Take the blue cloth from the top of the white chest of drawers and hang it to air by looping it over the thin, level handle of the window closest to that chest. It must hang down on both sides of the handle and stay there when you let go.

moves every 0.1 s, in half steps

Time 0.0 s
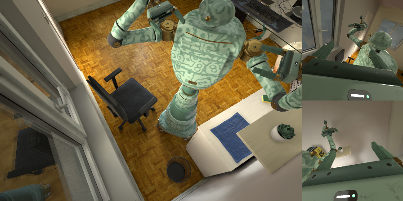C562 R523631405550510414413508451110e447679440 L599630361412507548547495588110e662695347

hold
L496498503
L491498504
L475498507
L457496510499500497496
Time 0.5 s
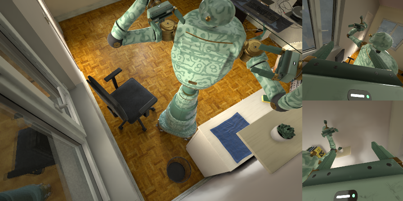C562 R523631405550510414413508451110e447679440 L597630362412507548547495588110e661695346

L434492515
L413492520500498500497
L402496527501500503500
L398502530503504506500e425510487
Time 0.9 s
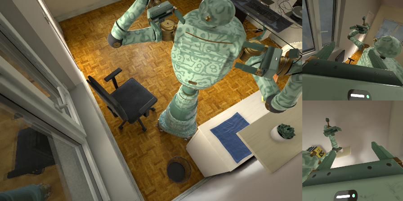C562 R522631405550510414413508451110e447679440 L580629366412508548547495588103e651692343

L400512531506506515500e413534495
L404522531507508520495
L413536531509510526500
L427546532511512529500
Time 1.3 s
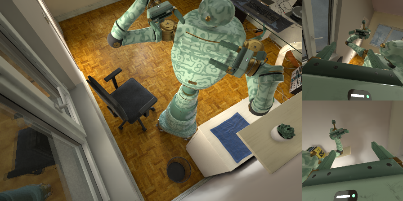C562 R522631405550510414413508451110e447679440 L559633373415494553553497585098e633703344

L442560529512514532500
L455572527511514529495
L468584523509512526500
L481596521506510522500
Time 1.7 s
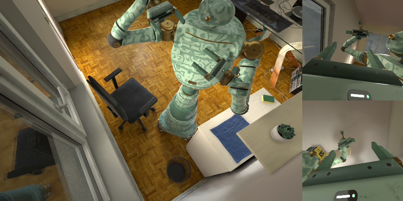C562 R522631405550510414413508451110e447679440 L549648379425472559561503579093e623727356

L495602518506506515500
L506604515503504506495e528578576
L513608510500502500500
L518610505498500495497
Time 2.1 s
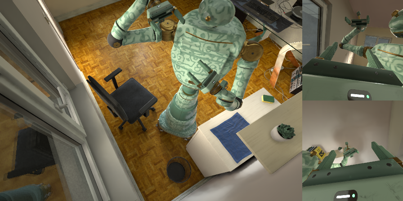C562 R522631405550510414413508451110e447679440 L550670382429465560563506578088e629744373

L523610504495498488500
L529610502494496483500
R502498501 L533608498491492479500
L535610495490490476495e585506537
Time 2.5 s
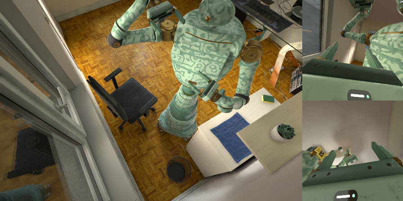C562 R522631405550509414413508450110e447679440 L555694382423475559560502580085e647750382

L538608494490490474500e583498536
L539608492492490470497
L543608490490488469500
L545608489488488468500
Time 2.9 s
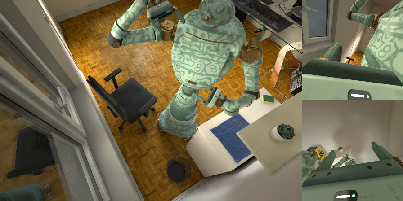C562 R522631405550509414413508451110e447679440 L564717381415495553553496585077e665748390

L548606488489488466500
L549604486489486466495
L551604483487486465500e560470524
L552602481487486465500
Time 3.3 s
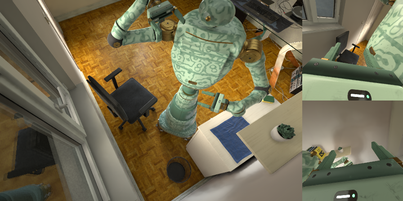C562 R523631405550509414413508451110e447679440 L574740378412521544543491590072e680741396

L555602480490486465500
L556602481489486466495
L559602481489486466500
L560598479489486466497
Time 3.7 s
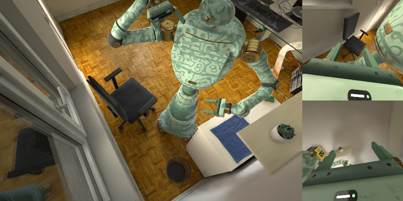C562 R523631405550509414413508451110e447679440 L586762374417545532531489595067e690734400

L561596477489488466500e523480513
L562598475490488469500
L565596475492488470500
L567596476491488472495
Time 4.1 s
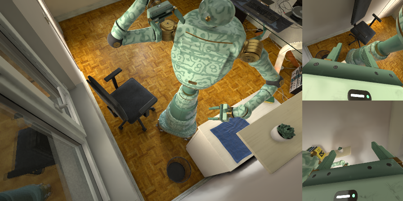C562 R522631405550509414413508451110e447679440 L600783369427565521520490598064e694731402

L567592476490488474500
L568592474491490474497
L567590471493490475500
L567588471493490475500e489514508
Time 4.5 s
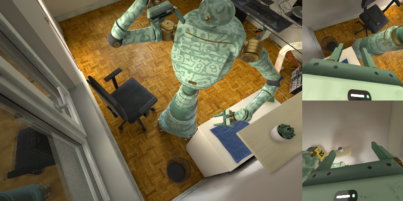C562 R523631405550510414413508451110e447679440 L614803363439578512511493599056e694731404

R500500500 L569588472492490477500
L570588473493492480495
L569586472495492481500
L567582471495492481500
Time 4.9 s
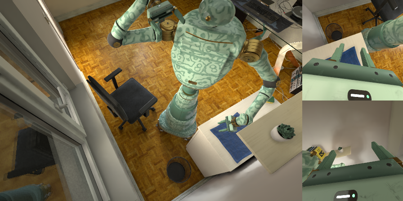C562 R523631405550510414413508451110e447679441 L629822357451587505504497600051e690735404

L559570473494494485500
L548556481495496488500
L533538486498496492500
L518522492498498495500
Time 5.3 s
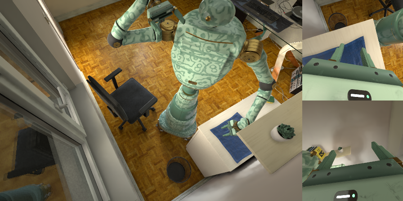C562 R523631405550510414413508451110e447679441 L639835353458591501500499600051e686739402

L508510498
hold
hold
L500500500
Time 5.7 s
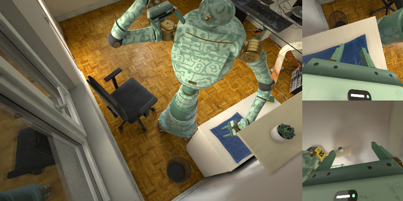C562 R523631405550510414413508451110e447679441 L640836352459591500500500600051e685739402

L498506503
L498514508
L497528517
L495540525
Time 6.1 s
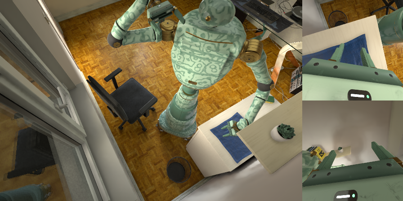C562 R523631405550510414413508451110e447679440 L640840354459591500500500600051e684741403

L492548530
L495550529e470528517
L496548528e469526515
L496544523e470522508
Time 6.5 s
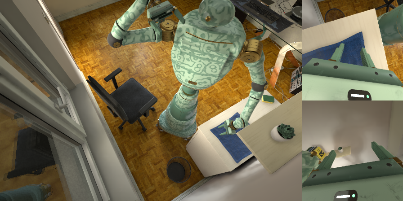C562 R523631405550510414413508451110e447679440 L638850360459591500500500600051e677746406

L497536514e470516499
L499530506
L501524503501498498500
L500520500
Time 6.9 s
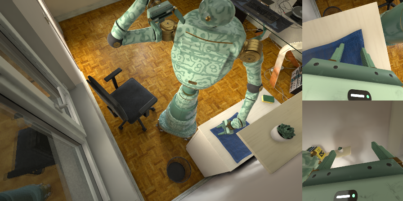C562 R523631405550510414413508451110e447679440 L638857362459591500500500600051e671749405

L500516500
L500510500
hold
L500500500500500500497
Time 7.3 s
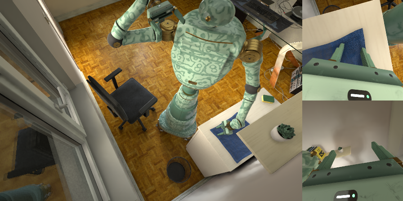C562 R522631405550510414413508451110e447679440 L638859362459591500499500600051e669750404

hold
hold
hold
hold
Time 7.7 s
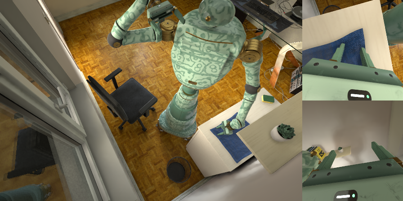C562 R523631405550509414413508451110e447679440 L638859362459591500499500600048e669750403

L502504501
L502510501500500500503
hold
L501506503500500500497
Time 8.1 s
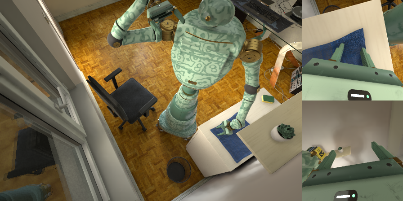C562 R522631406550509414413508451110e447679440 L638860362459591500499500600051e668751403

hold
hold
hold
hold
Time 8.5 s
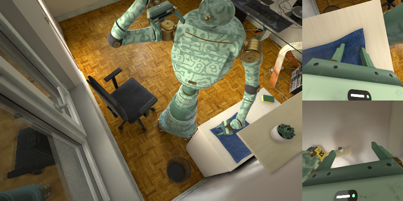C562 R522631405550509414413508451110e447679440 L638860362459591500499500600048e668751403

L499506502498502499490
L500504500498502499490
L500504500500500500490
hold
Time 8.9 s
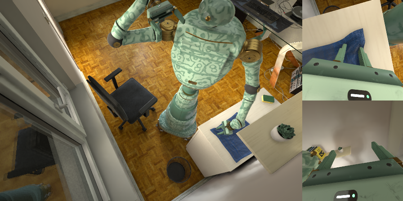C562 R522631406550509414413508451110e447679440 L638860362459591500500500600029e668751403

hold
L499504502498500499490
hold
L501504503501500498491
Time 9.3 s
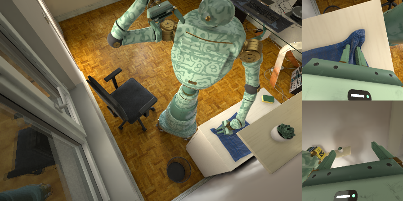C562 R522631405550509414413508451110e447679440 L638860362459591499499501600019e668751403

hold
L500504500500500500495
L500504500500500500495
hold
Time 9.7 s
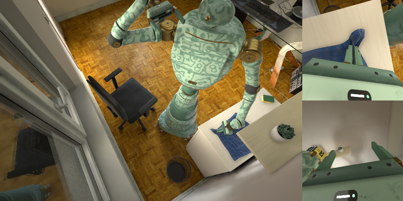C562 R522631405550509414413508451110e447679440 L638860362459591500499500600005e668751403

hold
hold
L500504500500500500490
hold
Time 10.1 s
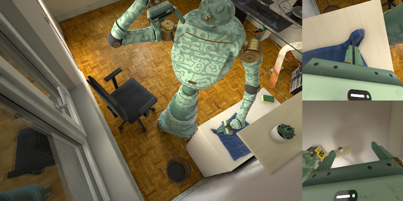C562 R522631405550509414413508451110e447679440 L638860362459591500499500600004e668751403

hold
hold
hold
hold
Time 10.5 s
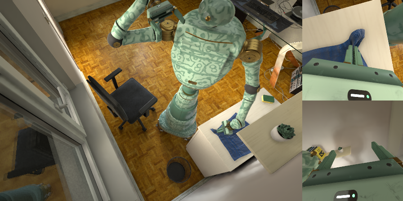C562 R522631406550509414413508451110e447679440 L638860362459591500499500600004e668751403

R499504497 L498500503
R496508495500498500497 L495490504500502500500
R489518491501496503500 L487472507
R480532486503494504496 L478452511501502503500
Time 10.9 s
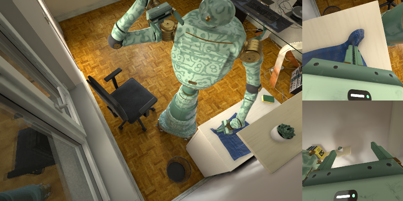C562 R521633404551510415414507449107e447683441 L637857363459591500500500600004e671749405

R471548482503492504500 L467430514501504503500
R467558477503490504496 L454416516500504504500e553470523
R466566471504490505500 L444410514500504504500e544472520
R467570472503490506496 L439408511502504505500e534476510
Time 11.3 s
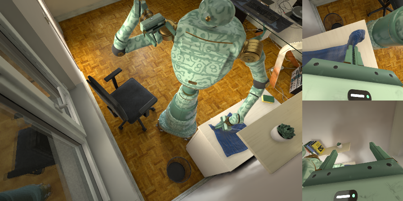C562 R515645400557513419418506443099e449702442 L628841366458591500502501600004e682743410

R469572473503490506500 L432408507502504505500
R471574474503490506496 L428412505502506505500
R474574474503490506500 L425416503
R475576475505490507495 L422418500501504503500
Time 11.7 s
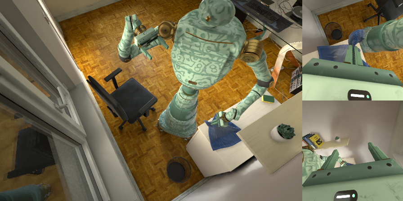C562 R509660394563516424423503436091e456721448 L613822367455589502505500600004e686740408

R479578477506488506500 L418422499502504505500
R482578479504488505496e534552533 L416424498502506505500
R486578480503490506500e532546532 L414428497
R487580479503490506496e529536537 L413428495500504504500
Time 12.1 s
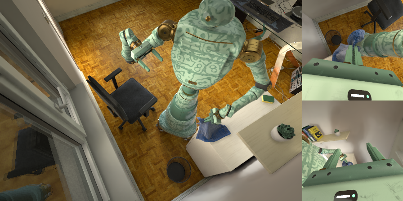C562 R505677389569521431429502430082e463733455 L595806366453588504508500600004e681743402

R490580481505488507500e525528537 L413428495500506504500
R494580483503488506496 L412430496502506505500
R495582484503490506500 L411430496
R498582483503490506496 L411430496500504504500e443500426
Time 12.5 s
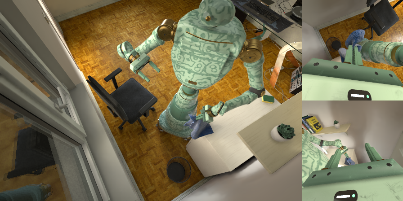C562 R503695385574525437435501424074e469738463 L577791365451587505510500599004e669746392

R500582484505488507500 L411432496500506504500e444484411
R502582485505488507496 L411432496502506505500e436478414
R505582487503488506500 L411430496502506505500e430470417
R507580488503490506495 L413430499e429462419
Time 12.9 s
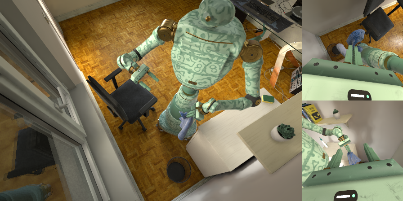C562 R504713381578530445442500418066e472741468 L557776364448585507514500599004e656742374

R510580490503490506500 L414428502502504505500e425458425
R512582491504488505497 L417428504502504505500e422458440
R514578492504488505500 L422426509500506504500e424456448
R514574492503490506497 L430426514500506504500e429454455
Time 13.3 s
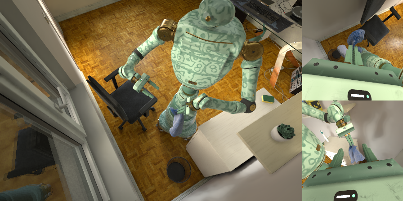C562 R506730379581534453450500414058e473742470 L540761365446584509516500599004e639733360

R513562493502492505500 L446436515e443464470
R511548497503494504500 L462448515501502503500
R507530499501496503500 L479466513
R504516500501498503500 L491482508
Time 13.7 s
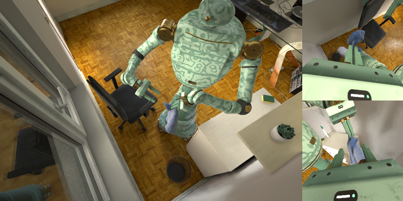C562 R508741378583537457454500411055e474743470 L531750368445583510518500598004e629727356

L498492503
L499496502
L500498500500502500500
hold
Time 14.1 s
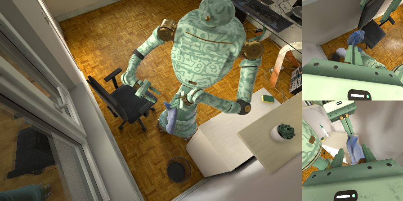C562 R509741378582538458454500411055e474743470 L530749368445583510518500598004e628726355

L502500501
hold
hold
hold
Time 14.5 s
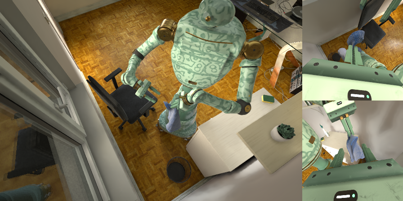C562 R509741378582538458454500411055e474743470 L530749368445583510518500598004e628726355

R500500500
hold
hold
hold
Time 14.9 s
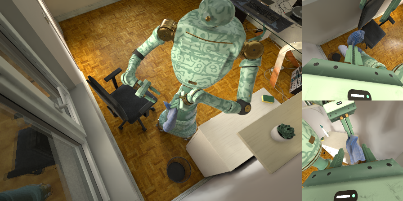C562 R509741378582538458454500411055e474743470 L530749368445583510518500598004e628727355

hold
hold
hold
hold
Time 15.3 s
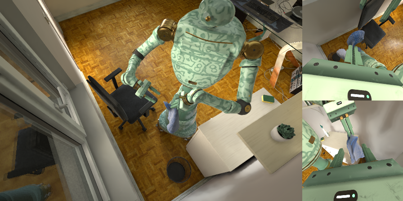C562 R509741378582538458454500411055e474743470 L530749368445583510518500598004e629727355

hold
hold
hold
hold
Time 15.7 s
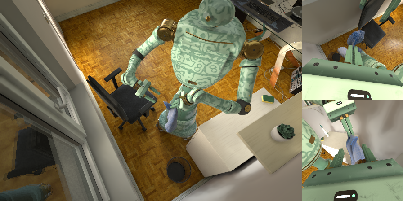C562 R509741378582538458454500411055e474743470 L530749368445583510518500598004e629727355

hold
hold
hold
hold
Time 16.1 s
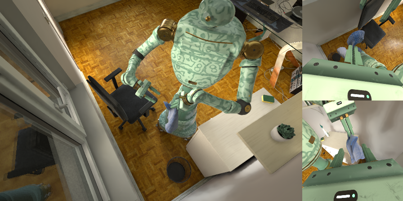C562 R509741378582538458454500411055e474743470 L530749368445583510518500598004e628727355

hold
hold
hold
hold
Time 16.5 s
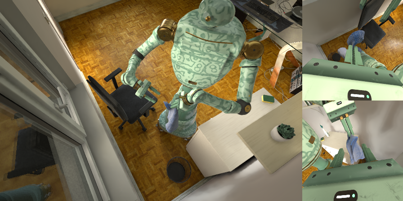C562 R509741378582538458454500411055e474743470 L530749368445583510518500598004e628727355

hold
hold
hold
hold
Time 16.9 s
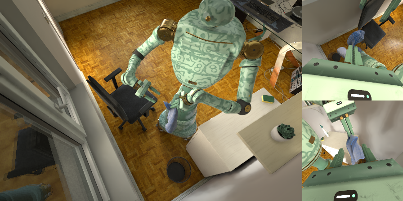C562 R509741378582538458454500411055e474743470 L530749368445583510518500598004e628727355

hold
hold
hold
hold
